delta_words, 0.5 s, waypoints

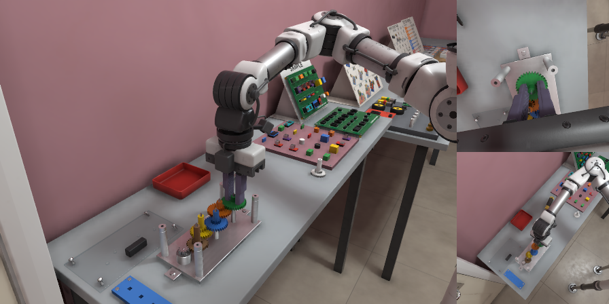R 15 400 603, 1 100 0, 81 0 -58, 16. Base. Camera 1275, 0 44 90, 100 -1 0

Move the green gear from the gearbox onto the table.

R up 7 away 1 tipaway 0 close 15
